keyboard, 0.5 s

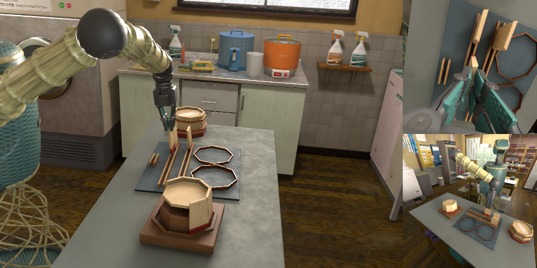R -98 566 1355, 13 99 0, 98 -13 -12, 8. Camera 724, 2 40 91, 100 -4 0

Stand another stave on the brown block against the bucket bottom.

> d7 r71 s65 i6 e13 l11 x8
